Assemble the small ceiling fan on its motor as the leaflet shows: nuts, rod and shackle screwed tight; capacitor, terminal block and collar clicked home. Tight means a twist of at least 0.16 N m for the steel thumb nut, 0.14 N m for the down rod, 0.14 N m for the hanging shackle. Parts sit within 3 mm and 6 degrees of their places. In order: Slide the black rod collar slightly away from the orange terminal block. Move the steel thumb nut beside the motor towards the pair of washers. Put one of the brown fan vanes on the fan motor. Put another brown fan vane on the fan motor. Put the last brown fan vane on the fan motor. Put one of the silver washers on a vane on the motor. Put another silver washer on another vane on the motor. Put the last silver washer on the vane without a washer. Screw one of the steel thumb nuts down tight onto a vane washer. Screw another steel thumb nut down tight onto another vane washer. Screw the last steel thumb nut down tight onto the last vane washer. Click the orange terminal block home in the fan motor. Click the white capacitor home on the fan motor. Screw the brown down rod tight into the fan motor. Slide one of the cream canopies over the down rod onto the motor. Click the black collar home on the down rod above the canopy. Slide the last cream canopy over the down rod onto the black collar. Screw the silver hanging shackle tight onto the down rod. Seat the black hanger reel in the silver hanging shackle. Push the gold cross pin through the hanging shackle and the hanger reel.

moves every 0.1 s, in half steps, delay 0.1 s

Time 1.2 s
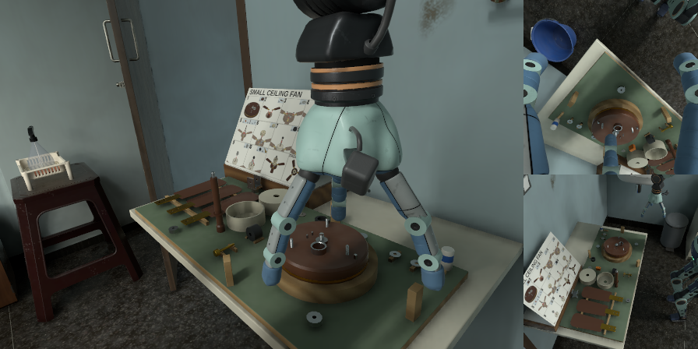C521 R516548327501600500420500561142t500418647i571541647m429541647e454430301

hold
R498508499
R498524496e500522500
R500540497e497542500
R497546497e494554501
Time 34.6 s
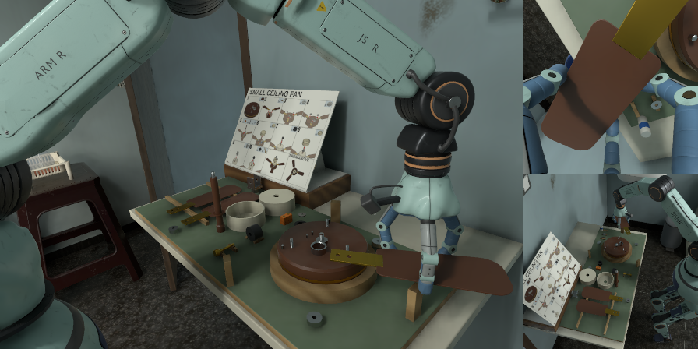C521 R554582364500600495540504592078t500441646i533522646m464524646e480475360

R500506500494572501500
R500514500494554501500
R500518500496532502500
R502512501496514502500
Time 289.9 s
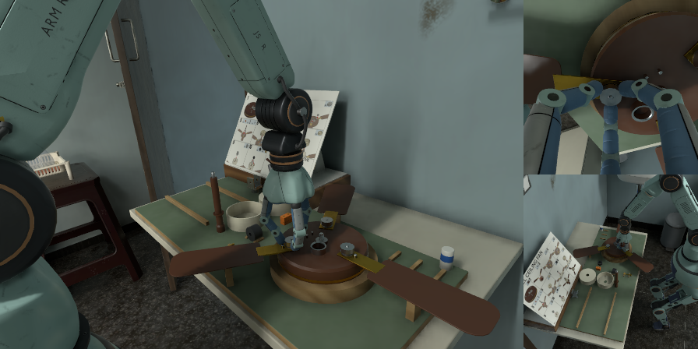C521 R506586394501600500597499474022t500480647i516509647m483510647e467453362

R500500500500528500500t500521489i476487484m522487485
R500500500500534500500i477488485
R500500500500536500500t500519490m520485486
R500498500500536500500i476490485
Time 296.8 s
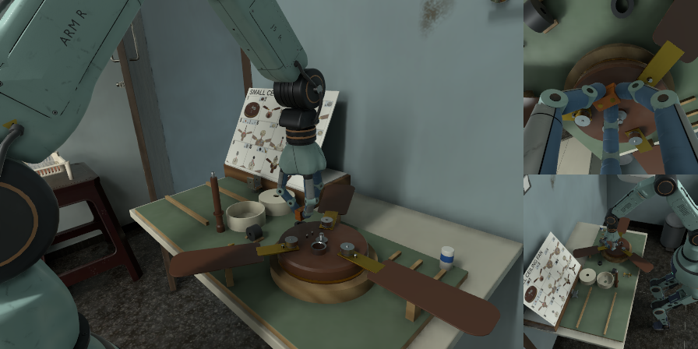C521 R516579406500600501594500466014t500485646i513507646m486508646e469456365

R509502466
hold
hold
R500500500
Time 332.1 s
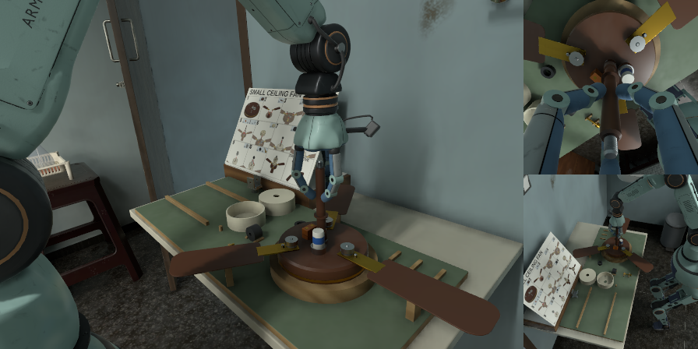C521 R521563397500600500462500408016t500484647i513509647m484507647e464449356

R500500500502392501500m499501500
R501500498502392501500i502501500m500501500
R501500498500392500500
R500500500500392500500
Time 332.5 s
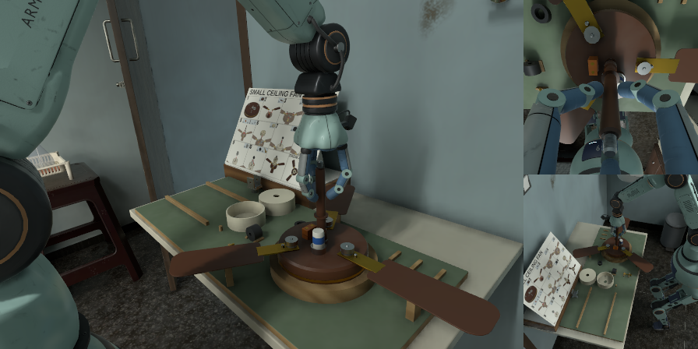C521 R521563397500600500541500409021t500482646i516509647m483509647e464449356

R499500502502392501500
R500500500502390501500t500499500
R500500500500392500500
R500500500500392500500
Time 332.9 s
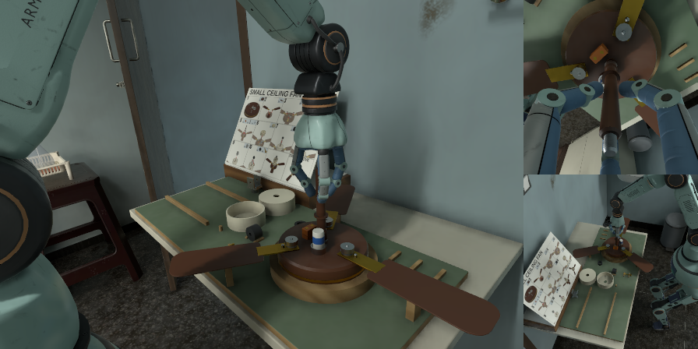C521 R521563397500600500594500467022t500481646i516510647m483509647e464449356

R500500500500390500500
R500500500500390500500
R500500500499392502500
R500500500500392503500
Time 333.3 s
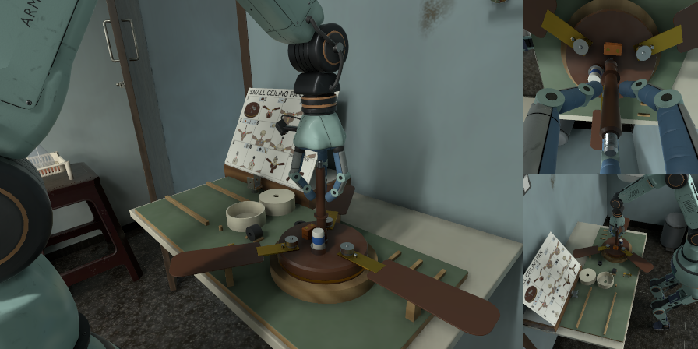C521 R521563397500600500583500555022t500481646i516510647m483509647e464449356

R502500501502392501500
R500500500500390500500
R500500500500390500500
R500500500502390501500
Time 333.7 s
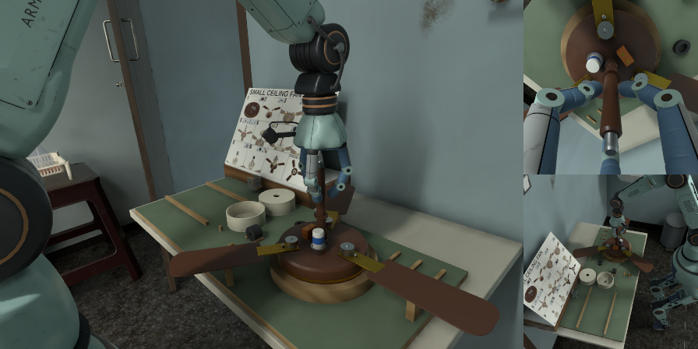C521 R521563397500600500527500596022t500481646i516510647m483509647e464449356

R500500500502392501500
R500500500500390500500
R500500500500392500500
R500500500500392500500
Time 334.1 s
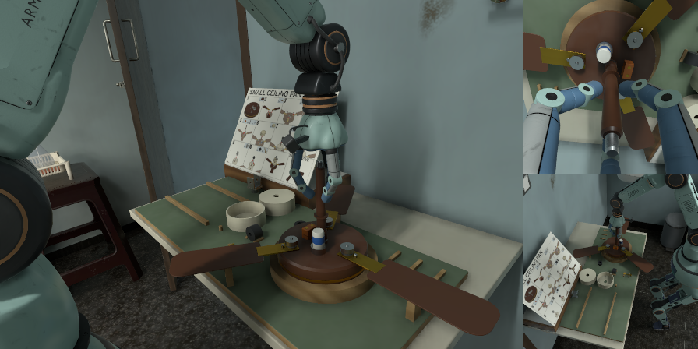C521 R521563397500600500448500585022t500481646i516510647m483509647e464449356

R500500500500392500500
R500500500500392500500
R500500500502392501500
R500500500502390501500
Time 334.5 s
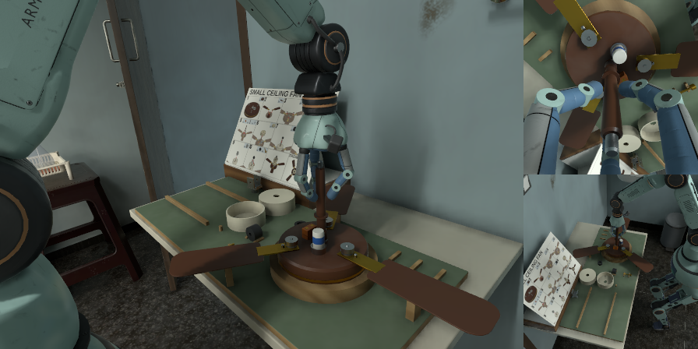C521 R521563397500600500402500521022t500481646i516510647m483509647e464449356

R500500500500398500500
R500500500500436500500
hold
hold
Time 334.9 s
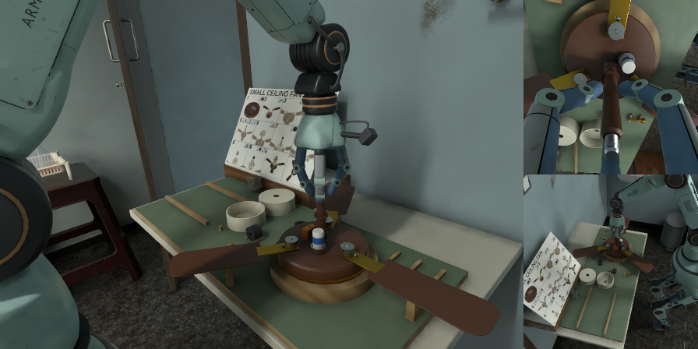C521 R521563397500600500407500463022t500481646i516510647m483509647e464449356

R500500500500500500500
hold
Rt500505500i496497500m505498500
R500500500500502500500
R498500499500506500500i496497500m506497500
R498500499500510500500t500505500i495497500m502499499
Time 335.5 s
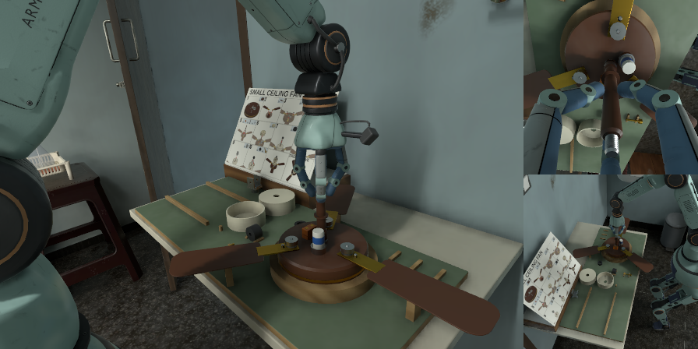C521 R521563397500600500407500465015t500484647i514508647m486508648e464449356

R500500500500518500500t500503499i496498498m505497497
R500500500500552500500t500508496i490495494m511494494
R500500500500590500500t500510494i487493491m515491491
R500500500498606499500t500509495i488495493m512492493
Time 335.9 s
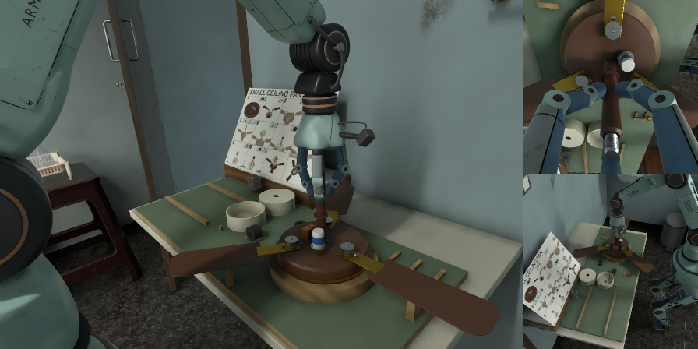C521 R521563397500600500400500502012t500486646i513506646m488508647e464449356

R500498500498610499500t500509495i487495493m512491493
R500498500500610500500t500510495i486494492m513490492
R501498498500610500500t500511494i485494491m514490491
R501498498498610499500
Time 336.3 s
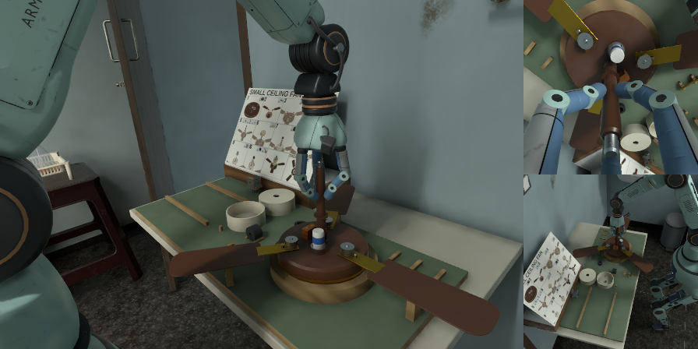C521 R521563397500600500426500567012t500486646i513506646m488508647e464449356

R500498500498610499500
R500498500500610500500
R500498500500608500500
R500498500498610499500
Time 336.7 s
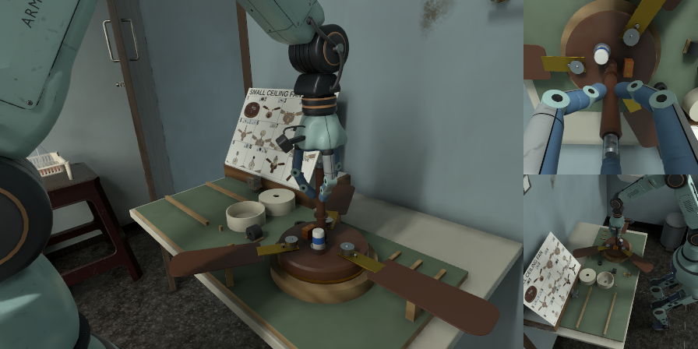C521 R521563397500600500499500600012t500486646i513506646m488508646e464449356

R500498500498610499500
R501498498500610500500m513489492
R501498498500610500500
R500498500500608500500
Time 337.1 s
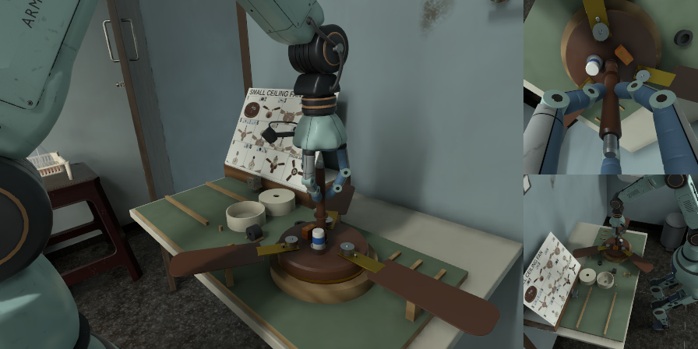C521 R521564397500600500579500561012t500486646i513506646m488507646e464449356

R500498500500610500500
R500498497498610499500
R498498499498610499500i484495492
R500498500500610500500
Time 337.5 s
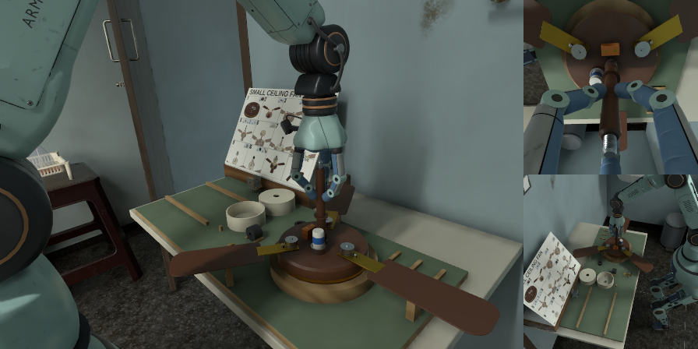C521 R521564397500600499600500494012t500486646i513506646m488507646e464449356

R501498498500610500500
R501498498498610499500
R498498499498610499500
R498498499500610500500
